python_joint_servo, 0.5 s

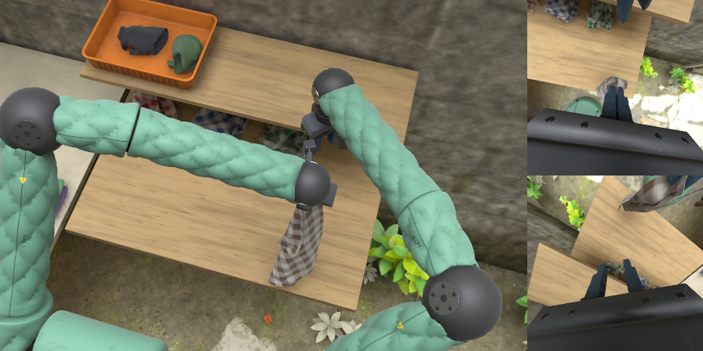R joints 152 35 -143 103 135 -77 173, 722 -255 482, 0 0 -100, -71 70 0, 30. L joints 144 1 -109 102 119 -68 90, 583 -256 482, 37 0 -93, 0 -100 0, 2. Torso joints 648. Base. Camera -19 -317 1705, 45 12 -89, 28 -96 1
right.servo_j([2.654, 0.617, -2.495, 1.797, 2.348, -1.339, 3.026])
right.gripper.move(0.030)
left.servo_j([2.505, 0.020, -1.901, 1.787, 2.077, -1.190, 1.576])
left.gripper.move(0.002)
torso.move(0.648)
base.move(0.000, 0.000, 0.000)

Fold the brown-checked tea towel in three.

right.servo_j([2.652, 0.616, -2.495, 1.793, 2.348, -1.340, 3.024])
left.servo_j([2.505, 0.019, -1.901, 1.787, 2.077, -1.191, 1.577])
left.gripper.move(0.000)
